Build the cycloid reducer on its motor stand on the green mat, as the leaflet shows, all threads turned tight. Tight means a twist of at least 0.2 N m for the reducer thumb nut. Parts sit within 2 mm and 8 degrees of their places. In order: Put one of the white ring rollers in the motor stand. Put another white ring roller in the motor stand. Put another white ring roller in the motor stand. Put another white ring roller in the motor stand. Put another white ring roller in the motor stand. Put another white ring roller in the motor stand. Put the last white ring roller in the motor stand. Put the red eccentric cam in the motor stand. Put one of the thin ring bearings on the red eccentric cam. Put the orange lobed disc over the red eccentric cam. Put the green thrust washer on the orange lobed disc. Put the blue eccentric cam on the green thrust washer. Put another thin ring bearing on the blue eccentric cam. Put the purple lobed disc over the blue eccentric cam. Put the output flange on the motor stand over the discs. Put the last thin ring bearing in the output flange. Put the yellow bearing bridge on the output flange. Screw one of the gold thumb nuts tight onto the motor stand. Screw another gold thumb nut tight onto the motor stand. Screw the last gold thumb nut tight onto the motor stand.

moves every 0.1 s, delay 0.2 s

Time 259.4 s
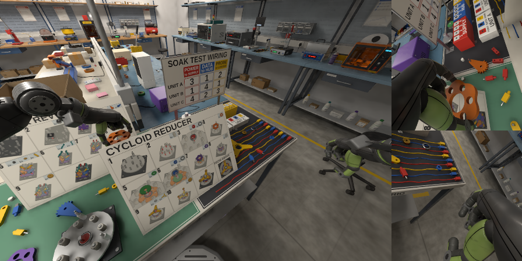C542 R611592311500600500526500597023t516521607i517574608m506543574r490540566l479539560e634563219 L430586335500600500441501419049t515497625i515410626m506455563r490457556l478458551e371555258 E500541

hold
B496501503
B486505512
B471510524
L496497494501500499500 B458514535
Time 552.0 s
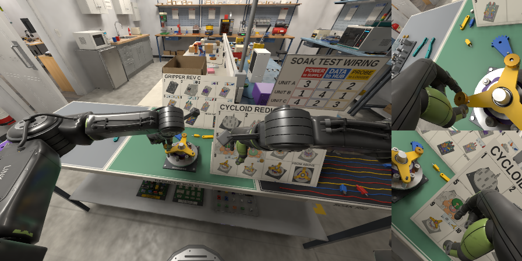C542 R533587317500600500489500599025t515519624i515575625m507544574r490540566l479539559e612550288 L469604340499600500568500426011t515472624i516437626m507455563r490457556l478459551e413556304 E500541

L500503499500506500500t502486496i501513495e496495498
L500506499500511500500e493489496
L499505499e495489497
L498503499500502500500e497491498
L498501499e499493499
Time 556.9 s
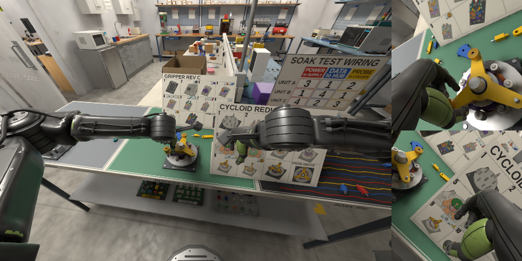C542 R533587317500600500489500599025t515519624i515575625m507544574r490540566l479539559e612550287 L474608342499600500525500403016t515475624i515431625m506457574r490460566l479461560e406550301 E500541

L478501479e479497485
L497500477t493492499
L519501484t499498500
L532499496
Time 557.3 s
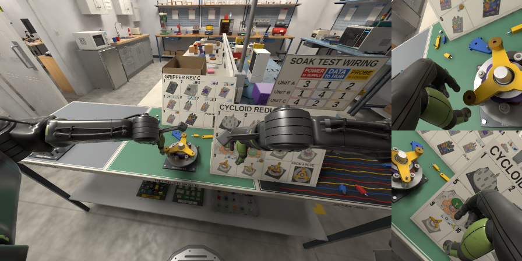C542 R533587317500600500489500599025t515519624i515575625m507544574r490540566l479539559e613550288 L464608339500600500526500403018t516477625i515432625m506457574r490460566l479461560e397550294 E500541

L531499510i500501500
L524499518i502510499
L500498520
L480497515i500502500e487498492
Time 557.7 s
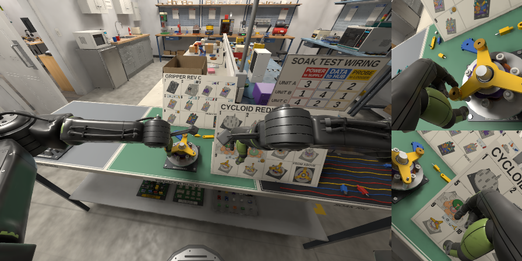C542 R534587317500600500489500599025t515519624i515575625m507544574r490540566l479539559e613550288 L474608338500600500526500403019t514475625i514426626m506457574r490460566l479461560e406550300 E500541

L468498501e475497484
L467499488i500499500
L478501479t492495499
L497500477t494492498
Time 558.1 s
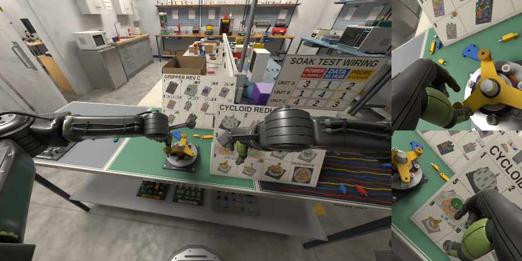C542 R533588317500600500489500599025t515519624i515575625m507544574r490540566l479539559e612550288 L469608343500600500525500403020t522479625i515432626m506457574r490460566l479461560e401550298 E500541

L519501484t499498499
L532500496
L531499510i500502500e527498518
L523499518i502510499e523496513
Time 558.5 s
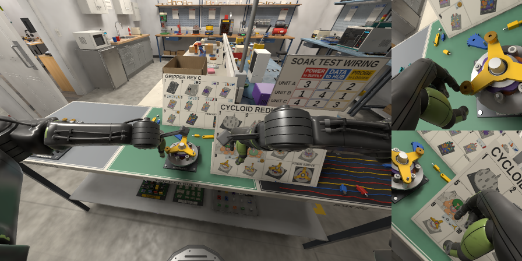C542 R534587318500600500489500599025t515519624i515575625m507544574r490540566l479539559e613550288 L467608336500600500526500403016t514474624i515430626m506457574r490460566l479461560e400551296 E500541

L500497520i501507499e504499502
L479497515i500502500e485500491
L468498502
L467500488i500499500
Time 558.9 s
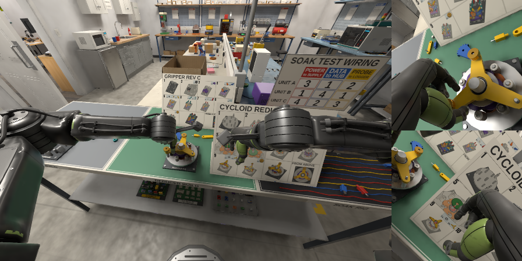C542 R533588317500600500489500599025t515519624i515575625m507544574r490540566l479539559e612550288 L474608342499600500526500403016t514474624i515431625m506457574r490460566l479461560e406550301 E500541

L478500479
L496500477t494492499
L519500484t499498500
L532500496
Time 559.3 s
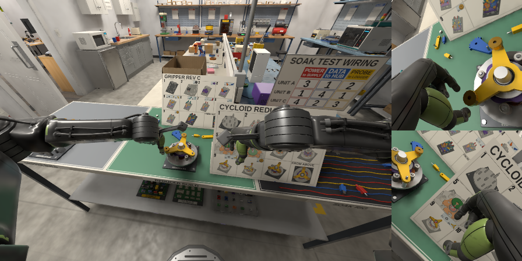C542 R533587317500600500489500599025t515519624i515575625m507544574r490540566l479539559e613550288 L464608339500600500526500403018t515477624i515431625m506457574r490460566l479461560e397550294 E500541

L531499510t501501500i500501500e530498519
L524499518i502510499e521497513
R501499498500500500500 L500497520
L479498515i500502500
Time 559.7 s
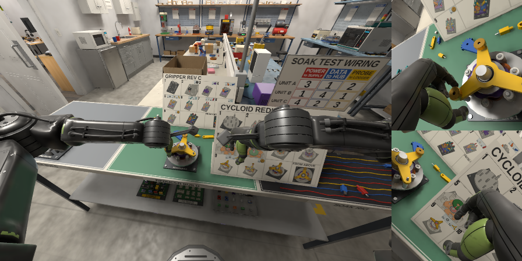C542 R534588317500600500489500599025t515519624i515575625m507544574r490540566l479539559e613550288 L474609338500600500526500403018t514475624i515426626m506457574r490460566l479461560e406551300 E500541

L468498502
L468499487
L478500479
L496501477t493492499e496497496
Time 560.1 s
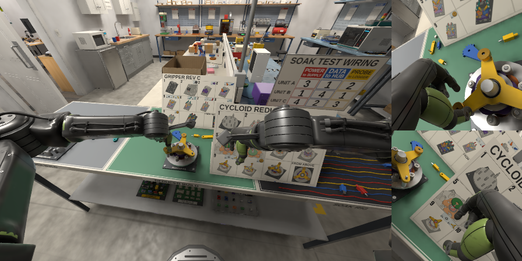C542 R533587317500600500489500599025t515519624i515575625m507544574r490540566l479539559e612550288 L469608344500600500525500403021t523480625i515431625m506457574r490460566l479461560e401551298 E500541

L519501484t499498500
L532499496
L531498510i500501500
L524499518i502510499
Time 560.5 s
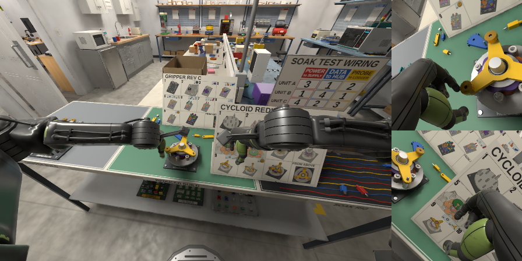C542 R534587318500600500489500599025t515519624i515575625m507544574r490540566l479539559e613550288 L467608336500600500526500403016t514475624i515430626m506457574r490460566l479461560e400550296 E500541

L500498520
L480498515i500502500
L468498501
L467499488i500499500e471498480
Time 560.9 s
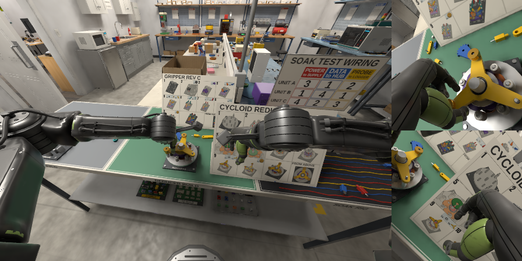C542 R533588317500600500489500599025t515519624i515575625m507544574r490540566l479539559e612550288 L474608342499600500525500403016t515475624i515432625m506457574r490460566l479461560e406551301 E500541

L478500479
L497500477t494492499
L519501484t499498500
L531500496
